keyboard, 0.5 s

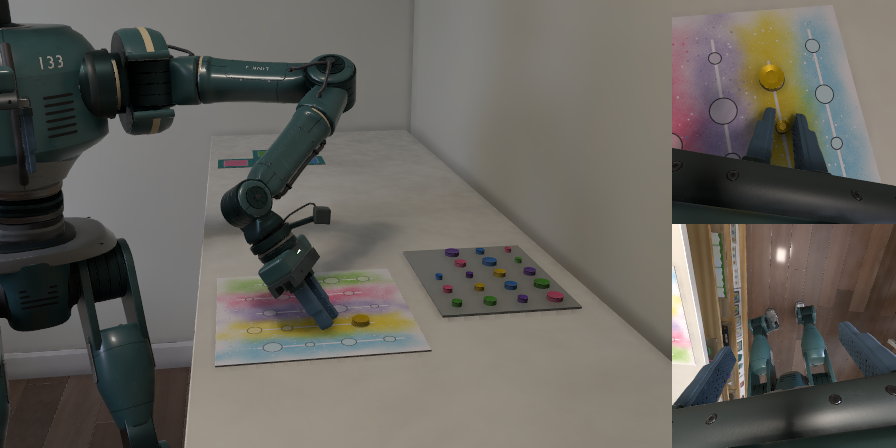R -446 229 880, 0 100 0, -90 0 -44, 110. L -16 491 995, 56 81 -15, -25 0 -97, 20. Base. Camera 510, 0 33 95, 100 0 0

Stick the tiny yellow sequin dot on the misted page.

L> a1 r12
